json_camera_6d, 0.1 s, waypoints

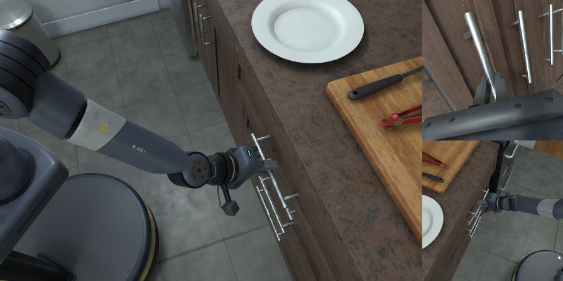R 139 65 744, 82 4 57, -48 57 66, 12. Camera 718, -6 -49 -87
{"arm": {"position": [0.139, 0.065, 0.744], "rotation": [0.303, 0.818, -0.490, -0.484, 0.574, 0.660], "gripper": 0.012}}

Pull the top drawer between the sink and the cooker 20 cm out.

{"arm": {"position": [0.059, 0.094, 0.734], "rotation": [0.298, 0.818, -0.491, -0.487, 0.573, 0.659], "gripper": 0.000}}
